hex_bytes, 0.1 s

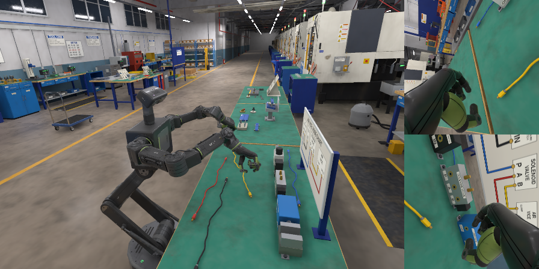R 209 595 987, 5 84 -53, 99 1 11, 14, tips 17 26 107, 17 67 108, 6 43 75, -10 40 66, -21 39 60. L 162 593 1572, -4 87 50, -100 -1 -7, 14, tips 17 -26 107, 17 -67 108, 6 -43 74, -10 -40 66, -21 -39 60. Base. Camera 743, -2 36 93, 100 5 0

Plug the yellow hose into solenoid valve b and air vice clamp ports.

7FB7FD804800800800DAC8008008008008008008008008008008008008008008008048027FB800800800DAF8008008008008008008008008008008008008008008007F58AF7E1
